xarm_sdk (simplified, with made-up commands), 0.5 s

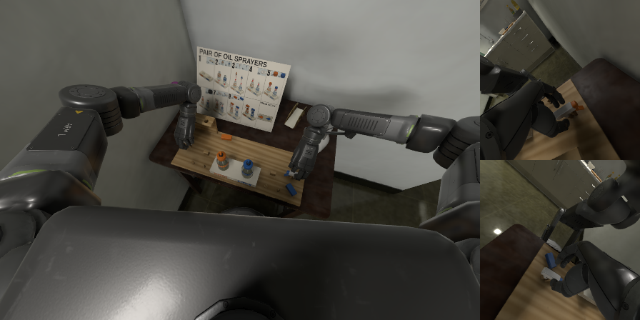R 311 -214 846, 0 0 -100, -97 26 0, 31, tips 15 24 124, 24 70 125, 6 70 125, -10 40 66, -22 39 60. L 438 269 807, 1 1 -100, 96 -27 1, 32, tips 15 -23 124, 23 -70 125, 6 -70 125, -10 -40 66, -21 -39 59. Base. Head 4 64. Camera 58 4 1427, 44 3 -90, 6 -100 0
right.set_servo_cartesian([310.8, -213.8, 845.8, -179.8, 0.3, -104.8])
right.set_gripper_position(278)
right.move_thumb(15.2, 23.5, 124.4)
right.move_index(23.6, 69.9, 125.3)
right.move_middle(6.2, 70.0, 125.0)
right.move_ring(-9.8, 40.4, 65.8)
right.move_little(-21.5, 38.6, 59.7)
left.set_servo_cartesian([438.4, 269.2, 807.1, 179.6, -0.4, 74.4])
left.set_gripper_position(282)
left.move_thumb(14.7, -23.4, 124.4)
left.move_index(23.3, -70.4, 125.4)
left.move_middle(6.2, -70.1, 125.1)
left.move_ring(-9.9, -40.4, 65.8)
left.move_little(-21.4, -39.2, 59.4)
base.move(0.0, 0.0, 0.0)
head.move(3.7, 63.6)

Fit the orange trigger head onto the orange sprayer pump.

right.set_servo_cartesian([310.8, -213.9, 845.7, -179.8, 0.3, -104.8])
right.move_thumb(15.3, 23.4, 124.3)
right.move_index(23.7, 69.9, 125.3)
right.move_middle(6.3, 69.8, 124.9)
right.move_ring(-10.4, 40.3, 65.2)
right.move_little(-21.3, 38.6, 59.7)
left.set_servo_cartesian([438.8, 269.1, 807.4, 179.6, -0.5, 74.4])
left.set_gripper_position(59)
left.move_thumb(16.7, -44.2, 120.5)
left.move_index(22.4, -56.5, 123.7)
left.move_middle(6.2, -57.6, 123.3)
left.move_ring(-10.0, -40.4, 65.6)
left.move_little(-21.4, -39.3, 59.2)
